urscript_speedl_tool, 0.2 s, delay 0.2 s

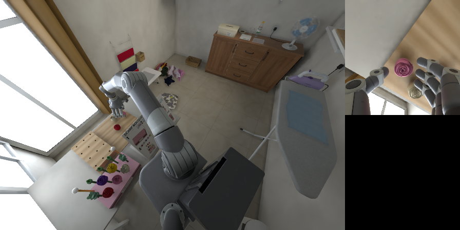R -461 842 621, 0 100 0, 5 0 -100, 64, tips 0 -45 176, 30 42 178, 0 42 178, -30 42 178. Base. Camera 1695, 0 82 57, 100 0 0

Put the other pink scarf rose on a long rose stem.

speedl(in_tool([-0.001, 0.003, 0.030, 0.00, 0.00, 0.00]), a=5)
rq_move(178)
set_thumb([0.000, -0.006, 0.001])
set_index([0.000, -0.028, 0.000])
set_middle([0.000, 0.043, 0.000])
set_ring([0.000, -0.033, 0.000])
set_base([0.000, 0.000, 0.00])
